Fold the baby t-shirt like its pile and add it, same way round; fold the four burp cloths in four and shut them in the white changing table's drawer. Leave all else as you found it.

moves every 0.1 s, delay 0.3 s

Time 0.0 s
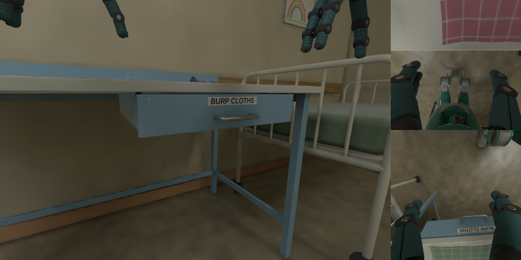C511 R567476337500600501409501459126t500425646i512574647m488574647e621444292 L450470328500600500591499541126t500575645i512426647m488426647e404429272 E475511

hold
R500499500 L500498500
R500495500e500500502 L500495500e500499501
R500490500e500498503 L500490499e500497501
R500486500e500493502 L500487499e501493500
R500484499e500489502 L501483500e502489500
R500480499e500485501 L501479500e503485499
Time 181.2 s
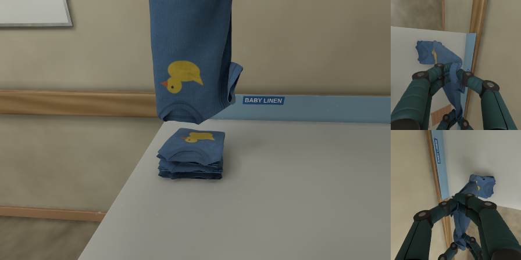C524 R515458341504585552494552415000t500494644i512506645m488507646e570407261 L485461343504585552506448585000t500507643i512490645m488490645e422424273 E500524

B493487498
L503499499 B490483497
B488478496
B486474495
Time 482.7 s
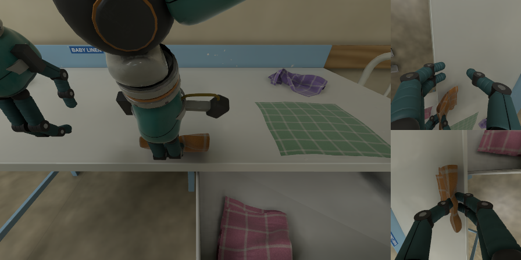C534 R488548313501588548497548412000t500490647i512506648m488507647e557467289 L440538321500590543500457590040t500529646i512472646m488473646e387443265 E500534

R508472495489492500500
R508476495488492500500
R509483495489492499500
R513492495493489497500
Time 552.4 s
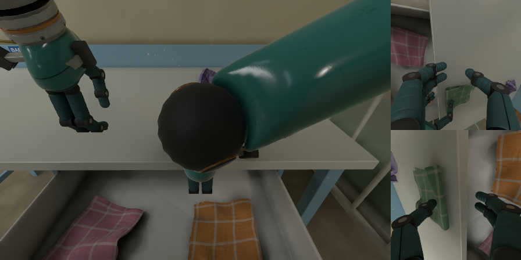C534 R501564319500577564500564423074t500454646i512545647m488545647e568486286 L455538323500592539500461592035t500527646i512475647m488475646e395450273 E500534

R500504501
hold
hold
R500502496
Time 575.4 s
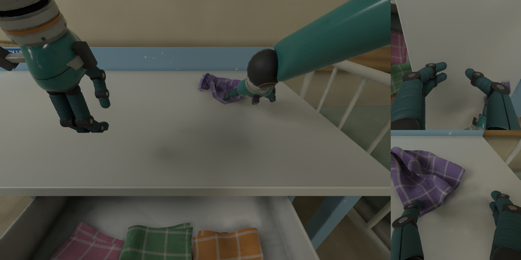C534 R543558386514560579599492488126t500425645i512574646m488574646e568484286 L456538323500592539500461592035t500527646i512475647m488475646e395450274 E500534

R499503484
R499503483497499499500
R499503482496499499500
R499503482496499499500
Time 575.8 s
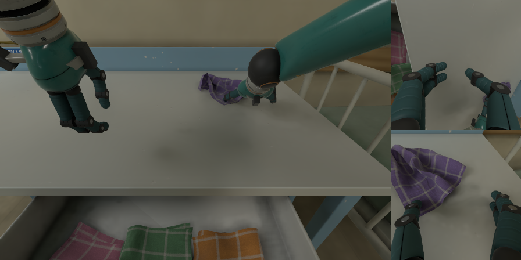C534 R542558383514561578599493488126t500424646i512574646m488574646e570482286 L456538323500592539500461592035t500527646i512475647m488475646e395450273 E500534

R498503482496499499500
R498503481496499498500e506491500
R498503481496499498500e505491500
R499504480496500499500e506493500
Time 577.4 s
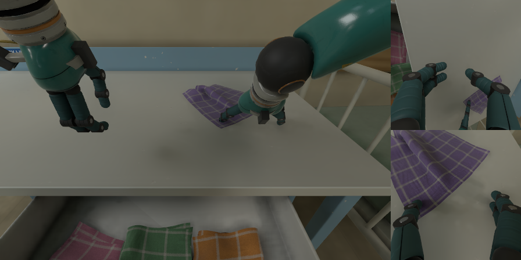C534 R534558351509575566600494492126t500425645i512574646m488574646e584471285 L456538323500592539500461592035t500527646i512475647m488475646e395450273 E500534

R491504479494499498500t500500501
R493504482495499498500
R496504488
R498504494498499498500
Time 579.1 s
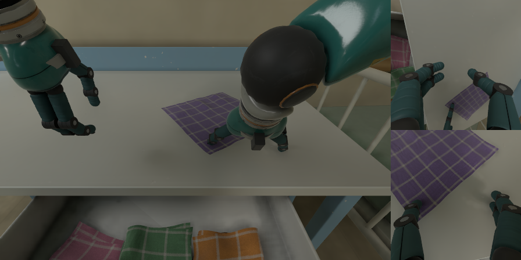C534 R526558325511582556599495488126t500425645i512574646m488574646e582469286 L451537321500592539500461592045t500532646i512470647m488469647e391449270 E500534

R486503483499504499500 L491500496
R484503484498504499500 L491499497
R482502485499503498500 L492499497
R481502486499503498500 L492500497
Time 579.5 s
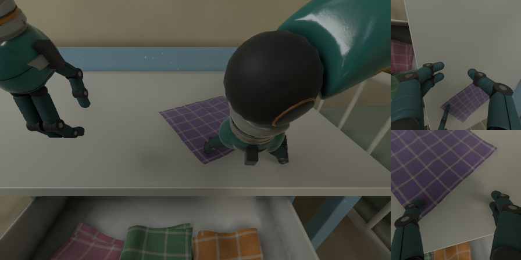C534 R522558318515582556598494482126t500426646i512574646m488574646e577471287 L447537319500592539500461592045t500532646i512470647m488469647e388448267 E500534

R480503488499504498500 L493500497
R480503490499504498500t500499500 L494500498
R480503492499503499500 L496500499
R480503493499502499500t500499499
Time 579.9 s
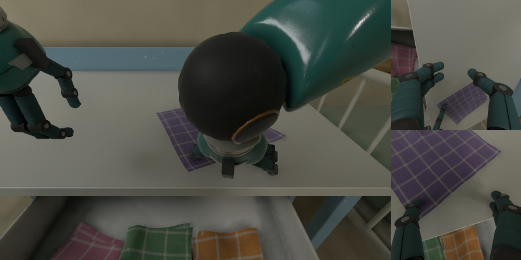C534 R514558311518582554597495477126t500426646i512574646m488574646e569474288 L443537318500592539500461592045t500532646i512470647m488469647e385448264 E500534

R480502494499502498500
R480502495499502498500
R479502496499502498500t500499500
R479502496500502499500
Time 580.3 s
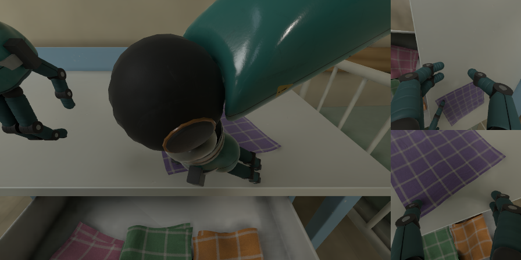C534 R506558308520582553596495471126t500425646i512574646m488574646e561477288 L441537317500592539500461592045t500532646i512470647m488469647e384448263 E500534

R481502496500502499500
R484502497499502499500
R491502498
hold
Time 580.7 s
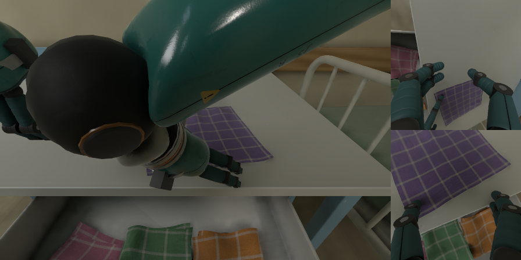C534 R497558306523582552595494468126t500425645i512574646m488574646e551479287 L441537317500592539500461592045t500532646i512470647m488469647e384448263 E500534

hold
R496502499
R491502499499498499500
R488502499499496499500
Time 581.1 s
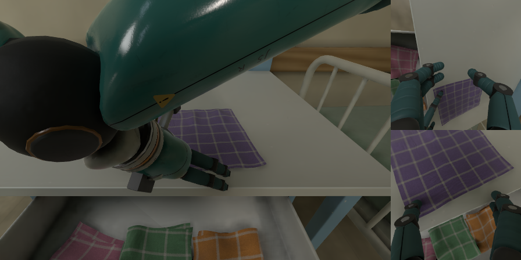C534 R493558306524582552594494466126t500425645i512574646m488574646e547480286 L441537317500592539500461592045t500532646i512470647m488469647e384448263 E500534

R488502500499496499500
R489502500499496499500
R490502499498496499500t500501500
R492502499498496499500
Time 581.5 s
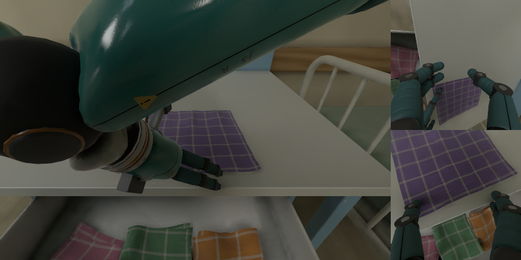C534 R489558306522583552595495469126t500425645i512574646m488574646e545480286 L441537317500592539500461592045t500532646i512470647m488469647e384448263 E500534

R495502499499496499500
R497502499
R499502500499499498500t500504500i500495500m500495500
R500498500t500503501i500497501m500497501
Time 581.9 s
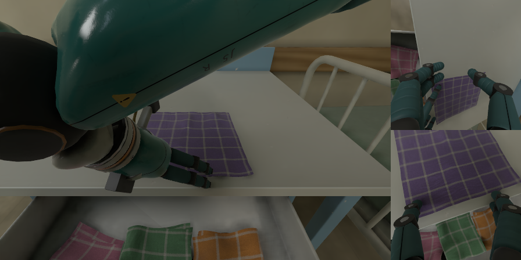C534 R485558306519583552596495474126t500425645i512574646m488574646e542480286 L441537317500592539500461592045t500532646i512470647m488469647e384448263 E500534

R502493499t500509503i500494502m500493502
R503487500t500515504i500490503m500489503
R504485501500501500500t500513503i500490503
R505487501500505504500t500496497i500502498m500502498
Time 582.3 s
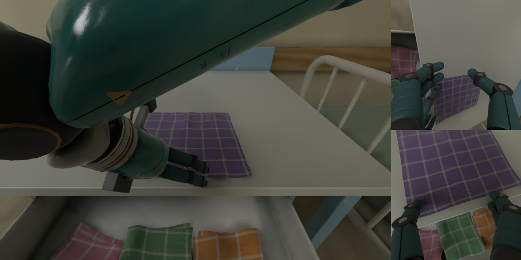C534 R485558305519583552597494475126t500428646i512571647m488571647e542480285 L441537317500592539500461592045t500532646i512470647m488469647e384448263 E500534

R507490502499510508500t500500496i500497497m500497497
R510492503499512509500t500503497i500496497m500495498
R512493505500512510500t500509499i500491499m500491499
R514493507500512510500t500510500i500489500m500489500
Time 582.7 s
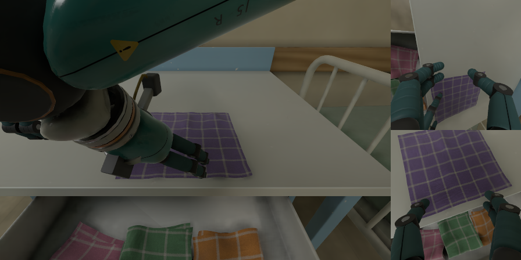C534 R486552306518584551596497470110t500436647i512564648m488563648e545477287 L441537317500592539500461592045t500532646i512470647m488469647e384448263 E500534

R517494508499512510500t500508500i500489500m500490500
R518494508499512510500t500506500i500495500m500495500
R520494509499513509500t500504500i500496500m500496500
R520494510500513509500t500500501i500496500m500495500
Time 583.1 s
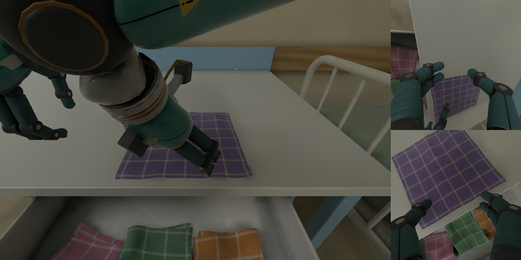C534 R492548308514587547588511453089t500446646i512553647m488552647e554476288 L441537317500592539500461592045t500532646i512470647m488469647e384448263 E500534

R521495510500512510500t500498500i500498500m500498500
R521495510499512510500t500499500i500499500m500499500
R520495511499512510500t500508500i500494500m500495500e527497496
R518496510500512510500t500503500i500501500m500501500
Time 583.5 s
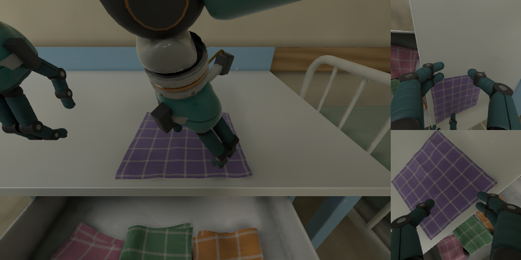C534 R501546312510589544575523437080t500450646i512547647m488546647e566476288 L441537317500592539500461592045t500532646i512470647m488469647e384448263 E500534

R518495509500513510500i500501500
R517496508499512509500i500503500
R514497507499511509500
R508498504500507506500
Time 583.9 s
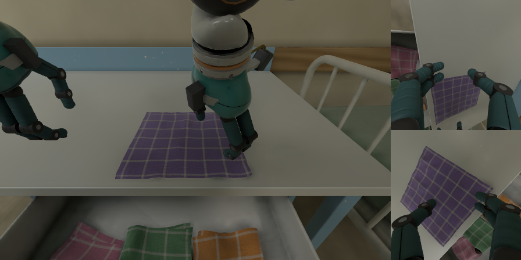C534 R509543317504591542557532425075t500453646i512545647m488545647e579476286 L441537317500592539500461592045t500532646i512470647m488469647e384448263 E500534

hold
hold
hold
hold
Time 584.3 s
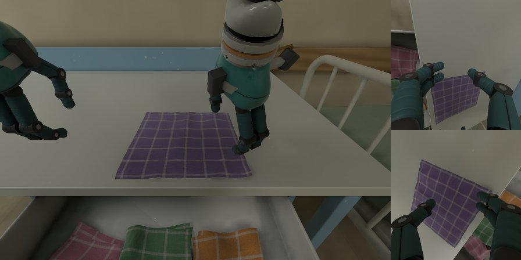C534 R514542319500591541543537418078t500452646i512547647m488547647e587477283 L441536317500592539500461592045t500532646i512470647m488469647e383448263 E500534

B499500500
B490502500
B476506499
B465509499
B463509499
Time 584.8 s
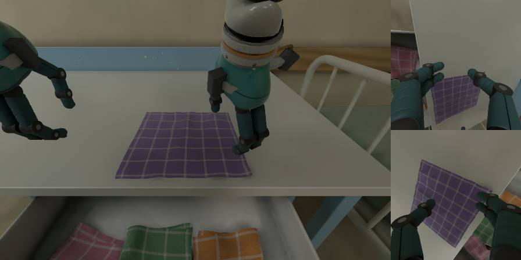C534 R514542319500591541543537418078t500452646i512547647m488547647e587477283 L441537317500592539500461592045t500532646i512470647m488469647e384448263 E500534

B472507500
hold
hold
hold
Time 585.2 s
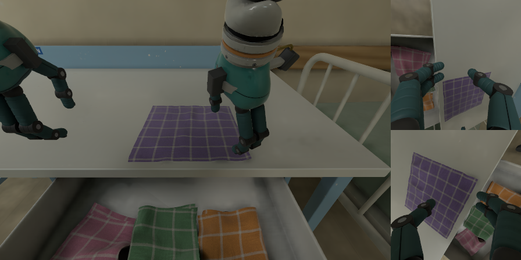C534 R514541320500591541543537418078t500452646i512547647m488547647e587477284 L441536317500592539500461592045t500532646i512470647m488469647e384448263 E500534

hold
hold
L499499498
hold
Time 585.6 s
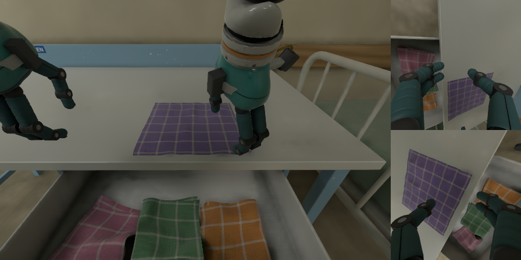C534 R514542319500591541543537418078t500452646i512547647m488547647e587477282 L441537317500592539500461592045t500532646i512470647m488469647e383448262 E500534

hold
hold
hold
R502502498501504502500t500501500i500499500m500499500 L509504499501500500500i500499500
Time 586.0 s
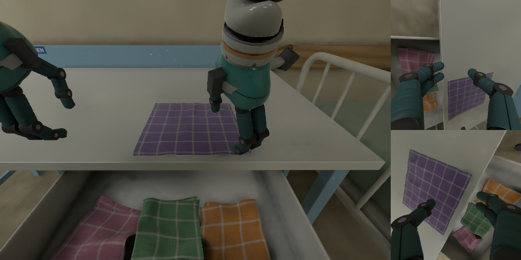C534 R514542319500591541543537418078t500452646i512547647m488547647e587477283 L441537317500592539500461592045t500532646i512470647m488469647e384448263 E500534

R505506497502507504500m500499500 L518508498502500500500t500501500i500498500m500499500
R507508496503508504500t500504500i500497500m500497500 L524510498502500500500
R508506496503509504500t500502500i500498500m500498500 L527510498502500500500t500502500
R507506495503509505500t500502500i500498500m500498500 L527511497502500500500t500501500m500499500
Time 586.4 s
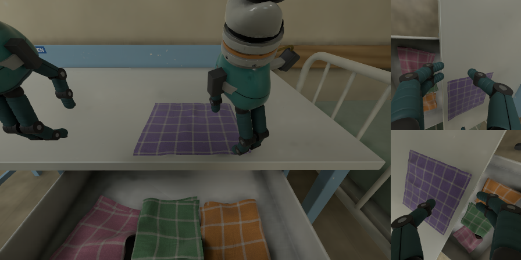C534 R514542319500591541541538417078t500452646i512547647m488547647e588477283 L443537317500592540500460592045t500532646i512470647m488469647e384448264 E500534

R507507495503509505500 L527511497502500500500t500501500i500499500m500498500e520510518
R507507495503509504500t500501500i500498500m500498500 L527511497503500500500t500501500e521510517
R508508496503509504500 L525511498503500500500i500499500e521512515
R506508497503508505500t500501500i500498500m500498500 L522511498502500500500t500501500i500499500e519512513
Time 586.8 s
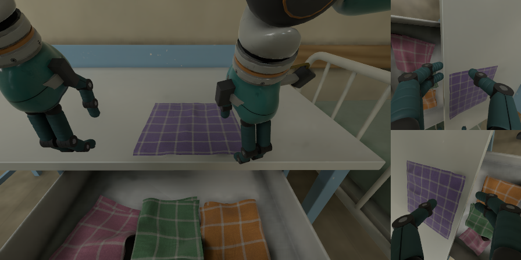C534 R517545317499589545527544414073t500454646i512545647m488544647e591481281 L454542316500591542500458591048t500533646i512468647m488469647e391454271 E500534

R505508497503508505500t500506499i500495499m500495499 L520512498502500500500t500502500i500498500m500499500
R504508497503509504500t500501500i500499500m500499500 L516512498502500500500t500501500
R503508498503508504500 L511511499503500500500t500502500i500497500m500498500
R502510499504505503500t500499500 L506511500504500499500t500502500i500498500m500498500
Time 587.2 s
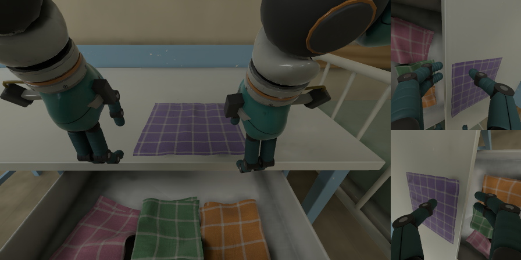C534 R520548316499587549512549414071t500455646i512543647m488543647e594485278 L465547315500589545500455589050t500534646i512467647m488467646e400458278 E500534

R501510501505502501500 L503512501506500500500t500503500i500497500m500497500
R501511502505500500500 L502513502507500500500
R501512503505500499500 L503513503506500500500t500503500i500497500m500496500
R501513503505500500500 L502512503506500500500m500497500e506513502
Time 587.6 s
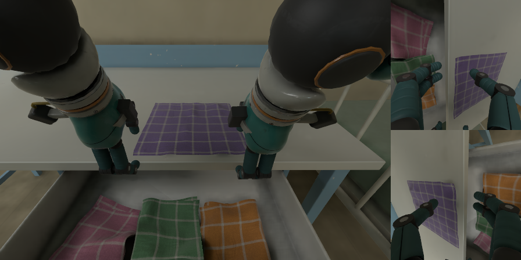C534 R522552315500584553500553416068t500457646i512542647m488542647e596490276 L470552315500587549500451587053t500536646i512465647m488466646e405464281 E500534

R500512503505500500500t500501500i500499500m500499500 L502512504507500500500t500503500i500497500m500497500e505512501
R501511503505499500500 L502511503507500500500m500498500e505514500
R501509503504499500500 L502509503506500500500t500502500e503513500
R501506501502500500500 L502507501504500499500e502509500
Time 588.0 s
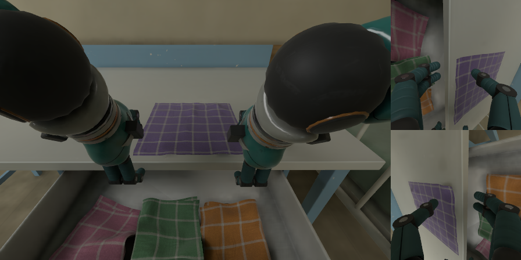C534 R522557316500580560500560420067t500457646i512542647m488542647e595495275 L471557316500582558500442582059t500539646i512462647m488462646e407471282 E500534

Le500503500
R499499500501500500500
hold
R500501500
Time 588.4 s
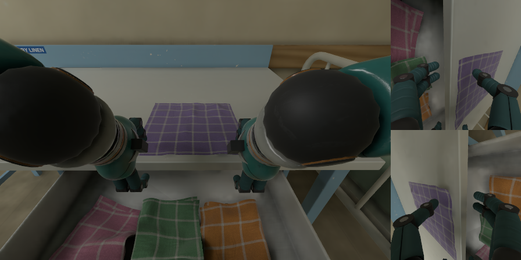C534 R523561318500577564500564423066t500458646i512541647m488541647e595497273 L472561317500577564500436577063t500541646i512461647m488461646e409476282 E500534

hold
R500505501 L499504500
R500509502t500499500i500501500m500501500 L499508501
R501511503 L500511501
